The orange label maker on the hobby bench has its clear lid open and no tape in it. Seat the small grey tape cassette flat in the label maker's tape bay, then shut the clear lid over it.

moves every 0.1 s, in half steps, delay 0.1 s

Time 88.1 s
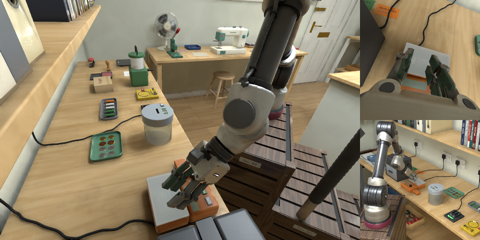C534 R505604320438576480468499595041

R504526502499500497497
R504524502500500496508
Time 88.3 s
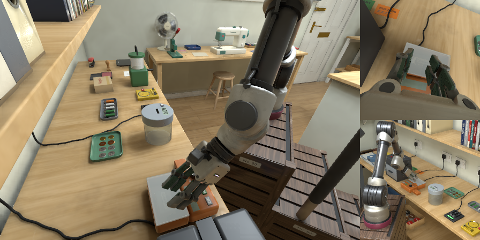C534 R505604320437575480468499595041

hold
hold
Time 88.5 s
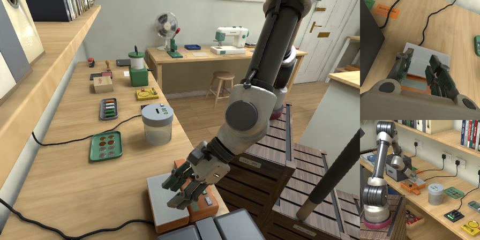C534 R505604320438576480468499595041

hold
hold
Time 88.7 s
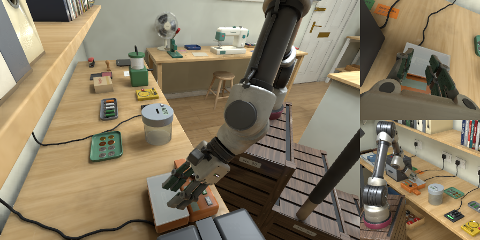C534 R505604320438576480468499595041

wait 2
R505498503
R509470504499500497540
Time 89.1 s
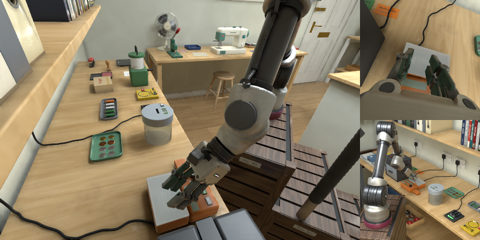C534 R505604320438576480468499595041

R515436507498502499540
R522414510498500499540
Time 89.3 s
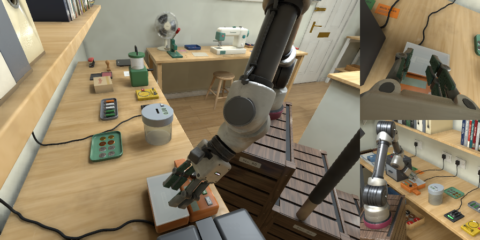C534 R507600320439576480468499595063

R530412512500500500524
R533418511
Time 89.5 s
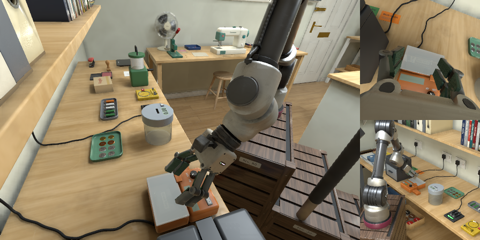C534 R508594321438576480469500595081

R533434511
R526448510
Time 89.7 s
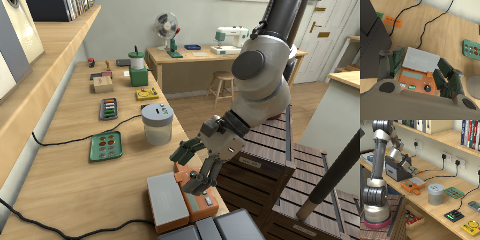C534 R511585322438576480468499595080

R515472505
hold
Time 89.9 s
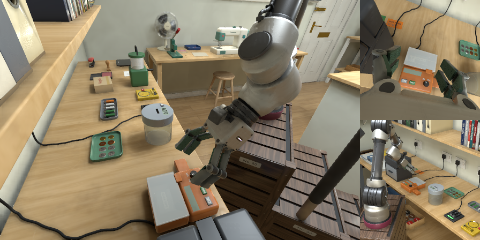C534 R515579323438576480468499595100

hold
hold
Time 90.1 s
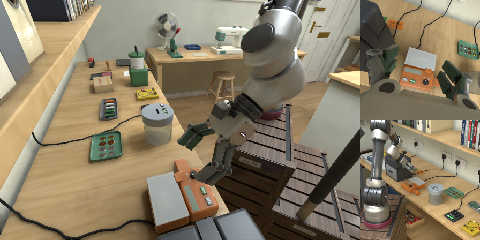C534 R515578323439576480468499595100

R502500501
hold
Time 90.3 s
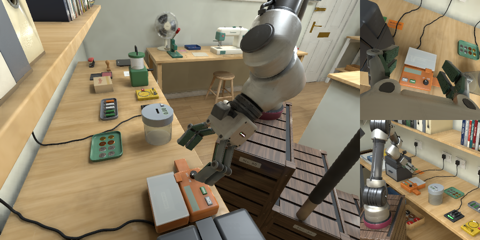C534 R515578323439576480468499595100

hold
hold
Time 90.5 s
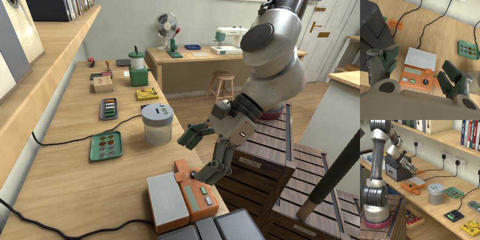C534 R515578323439576480468499595100

hold
hold
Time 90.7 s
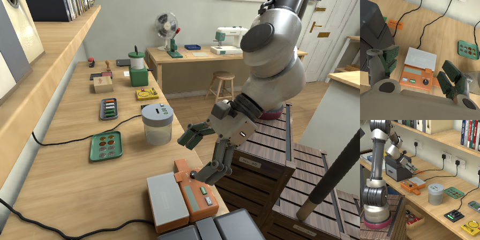C534 R515578323439576480468499595100

R500502500
hold
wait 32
done
